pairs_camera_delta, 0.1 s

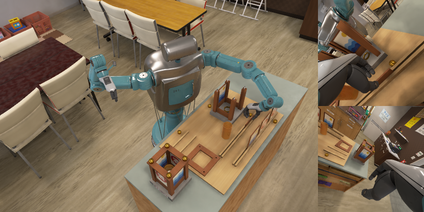R -255 -50 1385, 10 68 72, 42 63 -65, 20, tips 15 22 124, 15 71 126, 7 43 74. L 587 68 1538, 3 74 67, 73 44 -52, 22, tips 15 -28 124, 21 -65 125, 4 -65 125. Base. Camera 2101, -10 -68 -73

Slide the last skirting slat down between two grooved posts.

R: position x=+0 y=+0 z=+0 grip=+1 thumb thumb_x=+0 thumb_y=+0 thumb_z=+0 index index_x=+1 index_y=+0 index_z=+0 middle middle_x=-1 middle_y=+0 middle_z=-1 | L: position x=+2 y=+12 z=+12 grip=+1 thumb thumb_x=+0 thumb_y=+0 thumb_z=+0 index index_x=+0 index_y=+0 index_z=+0 middle middle_x=+0 middle_y=+1 middle_z=+0 | base forward=+0 left=+0 turn_left=+0.0
